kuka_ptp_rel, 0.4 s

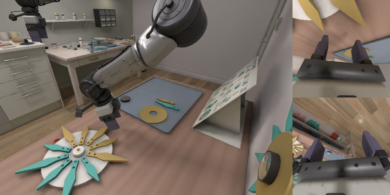R joints 72 22 -93 83 -105 78 -117, 553 -81 319, 0 0 -100, 0 -100 0, 94. L joints -9 53 -39 95 48 -71 20, 200 403 70, -30 2 -95, -15 -99 3, 58. Torso joints 701. Base. Camera 188 863 451, -21 -83 -52, -97 23 2

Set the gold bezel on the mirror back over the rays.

L: PTP_REL {A1 -11.53, A2 1.47, A3 -0.65, A4 5.41, A5 1.16, A6 1.18, A7 10.50}
